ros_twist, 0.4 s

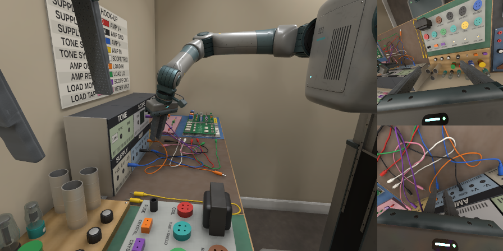R 652 -174 84, 25 -19 -95, 62 78 1, 20. L 616 385 314, 3 -33 -94, 9 94 -33, 128. Base. Camera 463 610 367, 6 -96 -28, -100 -8 3

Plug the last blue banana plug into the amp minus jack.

right_twist: {linear: {x: 0.006, y: -0.010, z: -0.049}, angular: {x: 0.00, y: 0.00, z: 0.00}}
right_gripper: {position: 0.026}
left_twist: {linear: {x: 0.000, y: 0.000, z: 0.000}, angular: {x: 0.00, y: 0.00, z: 0.00}}
left_gripper: {position: 0.128}
cmd_vel: {linear: {x: 0.000, y: 0.000}, angular: {z: 0.000}}
